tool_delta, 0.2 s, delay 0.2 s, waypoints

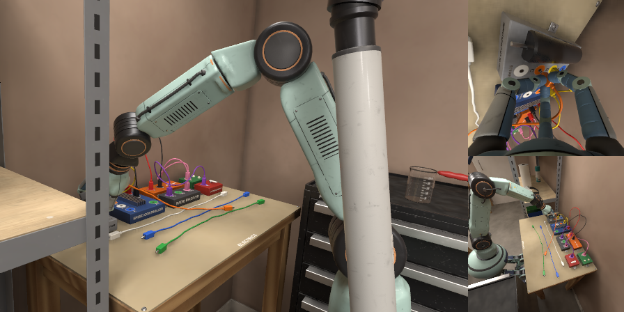R -329 291 759, -48 77 41, -60 -63 49, 6, tips 0 -8 143, 13 5 145, -11 5 145. Base. Camera 356, 1 19 98, 100 -8 0

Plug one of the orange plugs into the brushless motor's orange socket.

R500495507500500500494t500501500i479496488m522497488 B499500500
